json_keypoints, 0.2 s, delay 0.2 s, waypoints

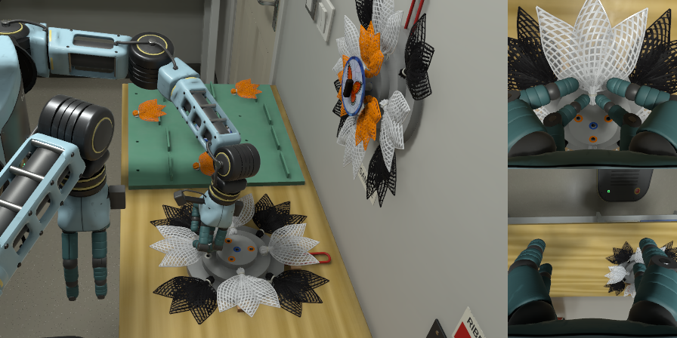R 249 -263 301, 0 0 -100, 0 100 0, 112, tips 19 -66 131, 19 66 131, -19 66 131, -19 -66 131. L 445 -25 62, -24 1 -97, -1 100 1, 28, tips 19 22 109, 19 -22 109, -19 -11 130, -19 11 130. Base. Camera 323 -842 926, 20 76 -62, 98 -16 11
{"right": {"points": [249.4, -263.6, 420.8, 249.2, -329.2, 300.7, 249.1, -197.5, 300.9], "thumb": [18.6, -65.9, 131.2], "index": [18.6, 65.7, 131.2], "middle": [-18.6, 65.7, 131.2], "ring": [-18.6, -65.7, 131.2]}, "left": {"points": [473.9, -25.6, 178.9, 444.5, -1.1, 62.6, 444.8, -48.7, 62.3], "thumb": [18.6, 22.1, 109.2], "index": [18.6, -21.7, 109.0], "middle": [-18.6, -10.6, 130.0], "ring": [-18.6, 11.5, 130.3]}, "base": [0.0, 0.0, 0.000]}

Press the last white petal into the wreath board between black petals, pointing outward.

{"right": {"points": [249.5, -262.8, 421.0, 249.3, -328.5, 300.9, 249.3, -196.8, 301.0]}, "left": {"points": [473.6, -23.4, 179.3, 444.7, 0.5, 63.0, 444.8, -46.1, 62.7], "thumb": [18.6, 22.7, 109.1], "index": [18.6, -21.2, 108.5], "middle": [-18.6, 2.4, 124.1], "ring": [-18.6, -0.8, 125.1]}, "base": [-0.1, -0.1, 0.000]}
